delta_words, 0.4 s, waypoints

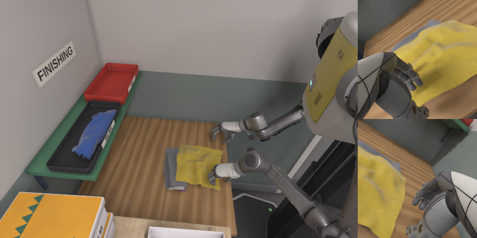R 256 825 762, -25 97 2, -92 -25 30, 38, tips 14 24 134, 25 78 135, 6 78 135, -11 79 131. L 231 842 530, 5 100 7, 98 -4 -17, 41, tips 14 -22 134, 25 -79 136, 6 -79 136, -12 -80 131. Base. Camera 885, 3 66 75, 100 -4 0

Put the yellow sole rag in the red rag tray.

R left 18 up 1 near 8 tipnear 1 ccw 1 tipright 5 open 6t499496500i500504500m500503500r500503500 L left 20 up 3 away 6 tipaway 2 cw 1 tipleft 2 open 3t500502500i500498500m500499499r500498500 B501500500
